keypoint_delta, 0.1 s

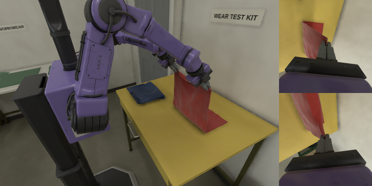R 287 360 591, 56 79 24, 73 -61 32, 4. L 190 359 811, 56 79 25, 72 -61 32, 6. Base. Camera 1502, -4 53 85, 100 8 0

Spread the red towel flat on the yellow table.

R480521491492504497487512494 L480521491494507497486510493 B500500500
